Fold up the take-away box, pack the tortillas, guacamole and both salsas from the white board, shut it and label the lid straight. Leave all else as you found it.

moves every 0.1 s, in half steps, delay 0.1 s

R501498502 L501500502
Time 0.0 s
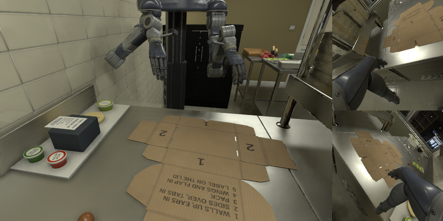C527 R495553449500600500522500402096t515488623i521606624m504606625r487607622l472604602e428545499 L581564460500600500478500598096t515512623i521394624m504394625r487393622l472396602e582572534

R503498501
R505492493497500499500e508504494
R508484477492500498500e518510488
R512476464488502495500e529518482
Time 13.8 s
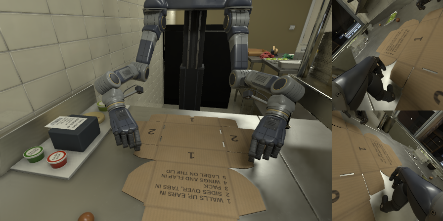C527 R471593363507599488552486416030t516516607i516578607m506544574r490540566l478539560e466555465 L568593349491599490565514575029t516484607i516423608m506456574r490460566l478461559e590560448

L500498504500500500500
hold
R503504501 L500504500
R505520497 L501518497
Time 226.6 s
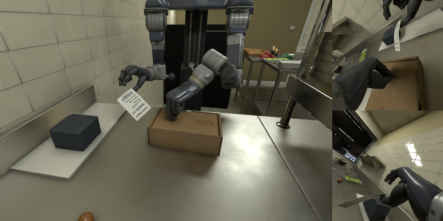C527 R462555405452550428472413458041t515519624i524574625m506574625r490541566l479539559e489572529 L506576384487599495592514536000t515453622i523451625m506453624r489457556l478458551e580559448

L459504504
L472504533
L494504553
L510504561e521526532
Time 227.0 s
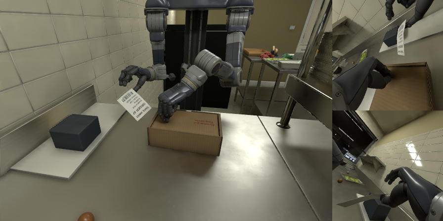C527 R462555405452550428472413458041t515518624i524574625m506574625r490541566l479539559e489572530 L500576385487599494592514536000t515453622i523451625m506453624r489457556l478458551e578560450

R502498504 L516504555
Rt501499500 L512504535
hold
L502502504
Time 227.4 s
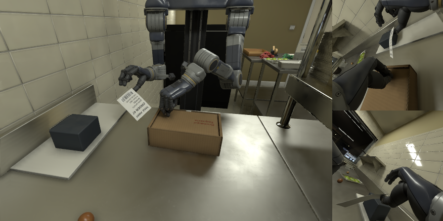C527 R462555405452550428472413458042t515517624i524574625m506574625r490541566l479539559e489572530 L501577394487599494592515536000t515453622i523450625m506453624r489457556l478458551e581563454

hold
hold
hold
Rt499500501
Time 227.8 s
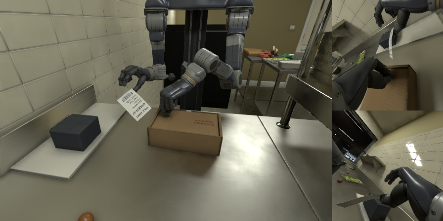C527 R462555405452550428472413458042t516517624i524574625m506574625r490541566l479539559e489572530 L501577394487599494592514536000t515453622i523450625m506453624r489457556l478458551e581563454

R503500501
Rt499501500
hold
hold
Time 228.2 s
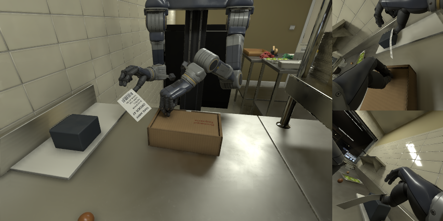C527 R462555405452550428472413458042t515517625i524574625m506574625r490541566l479539559e489572529 L501577394487599494592514536000t515453622i523450625m506453624r489457556l478458551e581563454

hold
hold
Lt503480489i497512495m499509495r500499498l500499498
L502500504t501488493i499508497m499505497
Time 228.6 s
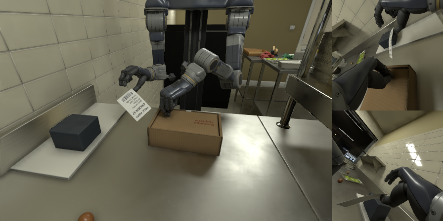C527 R462555405452550428472413458041t515518624i524574625m506574625r490541566l479539559e489572529 L501577394487599494592514536000t515453622i523450625m506453624r489457556l478458551e581563454

L502488504t501489495i499507497m499504498r500499498
L502470504t501482491i497511495m498508495r500499500l500501500
L515450503499496503500t501490495i497504498m500501498r500501502l500501501
L535442502497490506500t500510501i500489501m501486501r500504505l501502504
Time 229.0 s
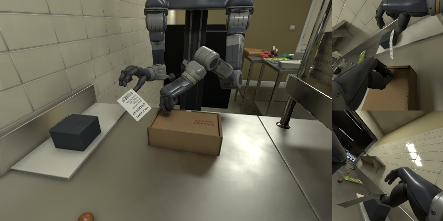C527 R462555405452550428472413458041t515518624i524574625m506574625r490541566l479539559e489572529 L502572394487599494592514536000t515452621i526452625m503454623r490456554l477457549e581562453

L566452501492482511500t500527504i500477502m503474503r500503510l502503510
Rt500499500 L592470503488476516500t500529504i500480501m500475503r500502509
L606482502484472517500i499484499m501484501
L607484502484470517500l500500502
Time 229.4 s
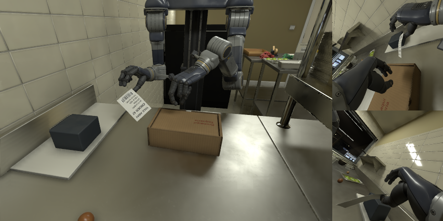C527 R462555405452550428472413458042t515517624i524574625m506574625r490541566l479539559e489572530 L517563394479597484584526548031t515476624i525431626m505429626r490460564l479461559e588569464

L607486502486470516500r500500501
L607486502486470516500
L605486501487472518500
L603486502487472518500
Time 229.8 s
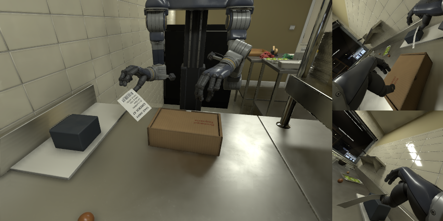C527 R463555405452550428472413458042t515517624i524574625m506574625r490541566l479539559e489572529 L544559394471589466564545563040t515481624i524425625m506426625r490460566l479461560e592574483

L594488502488474516500
Rt501500500 L581490502489478513500
L566492501490480510500
L555494500491484509500
